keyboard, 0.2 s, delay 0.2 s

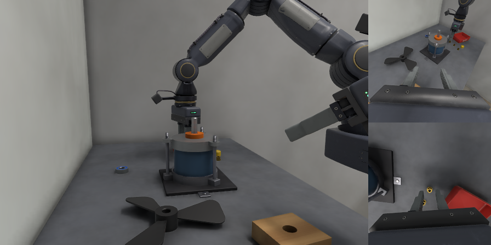R 1 195 797, -1 100 -1, -41 0 91, 30. L 187 78 420, -64 53 55, 65 0 76, 56. Base. Camera 235, 0 15 99, 100 1 0

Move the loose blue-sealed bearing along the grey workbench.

R> a33 r14 s24 k2 q2 j3 z22 L> d1
